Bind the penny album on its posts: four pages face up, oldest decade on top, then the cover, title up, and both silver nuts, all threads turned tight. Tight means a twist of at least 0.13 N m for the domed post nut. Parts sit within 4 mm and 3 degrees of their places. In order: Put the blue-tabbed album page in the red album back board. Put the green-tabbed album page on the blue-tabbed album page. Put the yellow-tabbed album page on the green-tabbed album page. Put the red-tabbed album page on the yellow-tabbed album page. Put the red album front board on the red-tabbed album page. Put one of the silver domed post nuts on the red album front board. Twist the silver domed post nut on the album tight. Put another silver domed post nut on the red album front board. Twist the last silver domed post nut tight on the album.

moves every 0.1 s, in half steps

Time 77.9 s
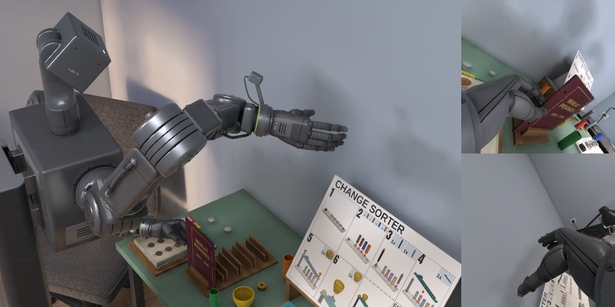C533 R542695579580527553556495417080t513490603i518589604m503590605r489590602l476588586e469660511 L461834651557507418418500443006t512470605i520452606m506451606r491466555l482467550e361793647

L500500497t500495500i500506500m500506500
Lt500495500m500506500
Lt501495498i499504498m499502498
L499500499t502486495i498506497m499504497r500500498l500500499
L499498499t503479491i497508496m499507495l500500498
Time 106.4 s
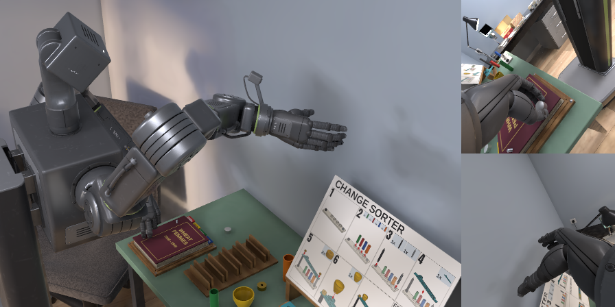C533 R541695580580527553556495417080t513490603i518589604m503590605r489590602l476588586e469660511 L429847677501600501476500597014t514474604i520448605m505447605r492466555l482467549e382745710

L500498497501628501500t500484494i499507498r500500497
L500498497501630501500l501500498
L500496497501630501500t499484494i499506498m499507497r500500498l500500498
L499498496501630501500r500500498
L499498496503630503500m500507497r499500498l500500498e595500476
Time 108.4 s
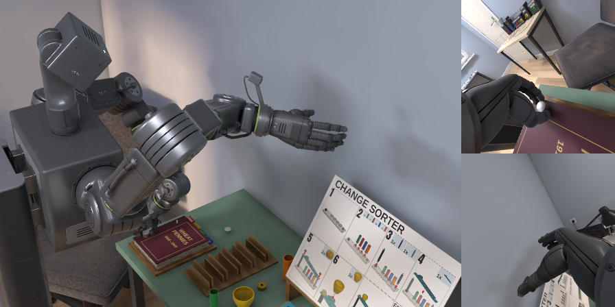C533 R541695579580527553556495417080t513490603i518589604m503590605r489590602l476588586e469660511 L429847677500600500600500496021t515479604i520446605m505445605r491467551l482467545e416747703

L501502501501470499500t498500500m500498500
L500500500501444499500t498500501i500498501r500500502l500500501
L499498499500410500500r500500502l500500501e457500517
L497500500499384499500l500500501
L499500501499376499500i500499500r500500502l500500501
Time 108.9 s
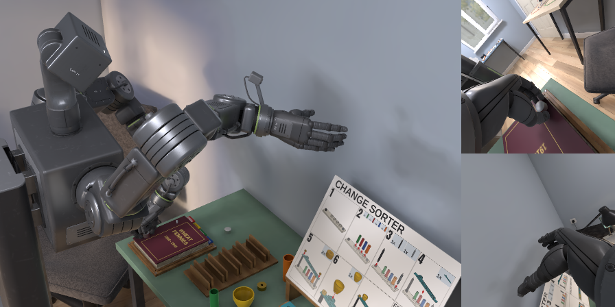C533 R542695579580527553556495417080t513490603i518589604m503590605r489590602l476588586e469660511 L429847677500600501589500546023t513479604i520444605m505443605r492467553l482467547e409747706

L499500501500372497500i500499500l500500501
L499500501499372499500i500498500l500500501
L499500501499372499500l501500501
L499500501499372499500t500498500i500501500m500502501l500500502
L500500500500370497500t500493499i499503500m500502500
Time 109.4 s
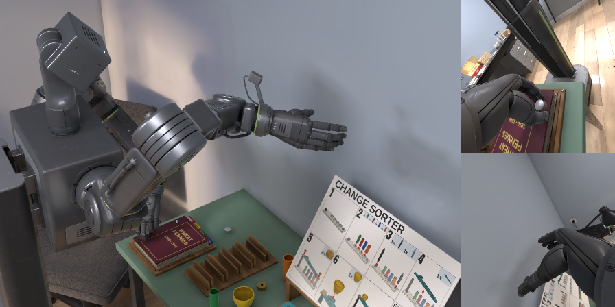C533 R541695579580527553556495417080t513490603i518589604m503590605r489590602l476588586e469660511 L429847677500600501522499598023t513479605i520443605m505443605r492467555l482468548e389746710

L499500499500374497500t501487497i499507499m500505499r500499498l500499499
L497500500500388497500t502482494i499509497m500508497r500500497
L497498500500414497500i499508498l501499498
L500498500499470499500t502487495i499508497m499507497r500500498l501499498
L501498499500528500500i498508498r500500498e520500503
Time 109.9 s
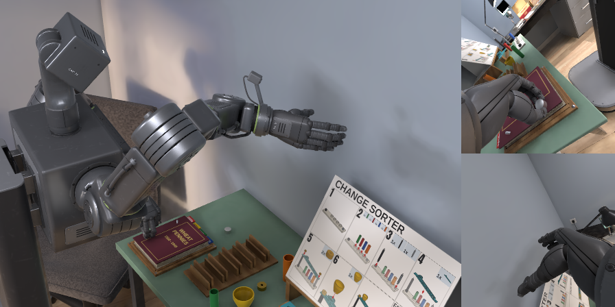C533 R541695579580527553556495417080t513490603i518589604m503590605r489590602l476588586e469660511 L429847677500600501442499582012t513471603i520447605m506446604r492467552l482467548e376744710

L500498497500580500500r500500498l500500498
L500498497500610500500m500506498r500500498l500500498
L500498497500624500500r500500498
L499498499501628501500
L497500497503630500500t500487495r500499498l500500498e596510489
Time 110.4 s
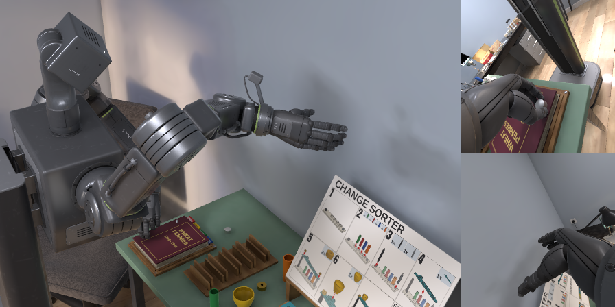C533 R542695580580527553556495417080t513490603i518589604m503590605r489590602l476588586e469661511 L429847677501600500514500599012t514472603i519447605m504447604r492467549l482466545e389746710

L497500497503630500500
L496500499501630501500
L497500500503630503500
L497500500503632503500
L497500500501628501500t500485495m501504499r500499499l500499500e576496475
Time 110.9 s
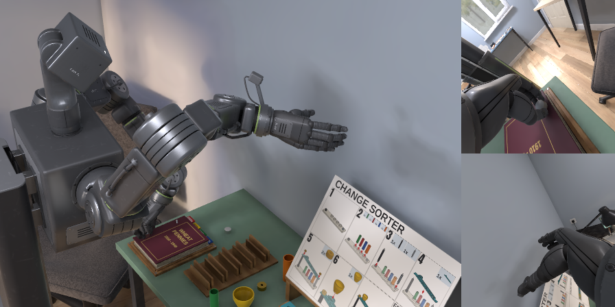C533 R542695579580527553556495417080t513490603i518589604m503590605r489590602l476588586e469660511 L430847677501600500590499543012t513473603i519448605m504448604r492466548l482466543e409748706

L497498500501612501500
L497498500501586501500t499488497i500505499m500503499
L497498500501530501500t500496499i500502499m500501499r500500501
L497500500500474500500t501500500i500499500m499500500r500501501l500501500
L496500501501422499500t500502500i499499500m500499500
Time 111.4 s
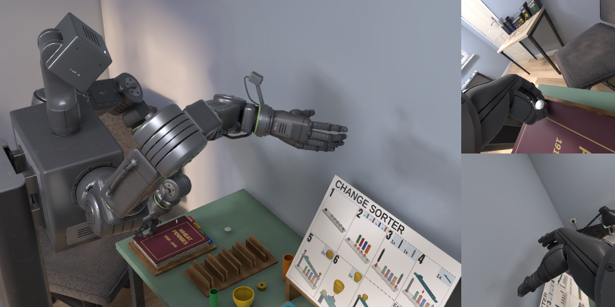C533 R542695579580527553556495417080t513490603i518589604m503590605r489590602l476588586e469660511 L429847677500600501600500497014t513474604i520447605m505447604r492465548l482465543e416747703

L497500500500392497500t501502500i499498500m500498500
L497500500499376499500i499498500
L499500501499370499500i500498500e426500522
L499498501499370499500
L499500501500370500500t501500499
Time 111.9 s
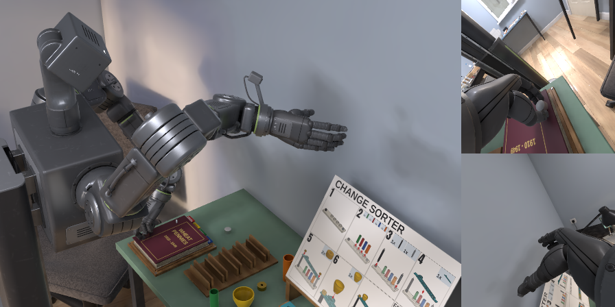C533 R541695579580527553556495417080t513490603i518589604m503590605r489590602l476588586e469660511 L429847677500600501565499576018t513476604i519445605m505445604r492466548l481466543e401747708

L500498500499370499500t501500499i500499500
L500498500499370499500t500501501i501498501m500499501r500501507l501501507
L499498501500370497500t500496500i501500500m500501500
L499498501500372497500t500491498i500503499m500503499r500500504l501500504
L499500501500388497500t501485495i499506498m500507497r500499498l500499498
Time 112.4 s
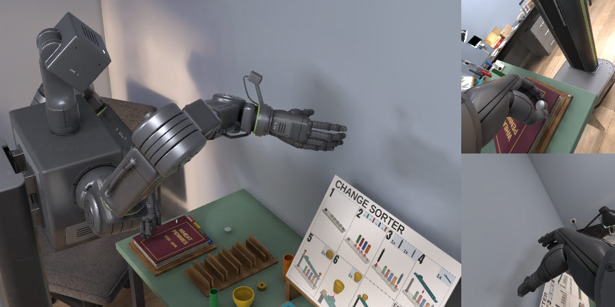C533 R541695579580527553556495417080t513490603i518589604m503590605r489590602l476588586e469660511 L429847677500600501473499596016t513475604i520445605m505446605r492467554l482467549e381745710

L500498500499412499500t502484495i499507498m500507497r500500497l501500498
L499498499499468499500r500500498l500500498
L500498497499526499500r500500498l500500498
L500498497500578500500t502489497i499505499m500504499r500500498e547508502
L500498497500608500500t501491497m500503499r500500498
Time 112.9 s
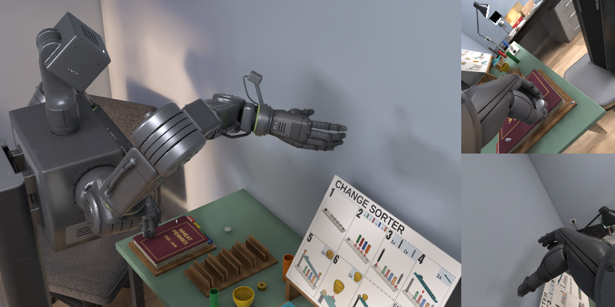C533 R541695580580527553556495417080t513490603i518589604m503590605r489590602l476588586e469660511 L429847677500600500459500591012t513472603i519446604m505448604r492466550l482467545e379745710

L500498497501624501500t501489496m500503499r500500498l500499498
L499498496501628501500t501487495i500506498m500504498
L497498497501630501500t501486495i500507498r499499498
L497498497501630501500t501485495m500505498l500499499e598510485
L497498497501630501500i499507498
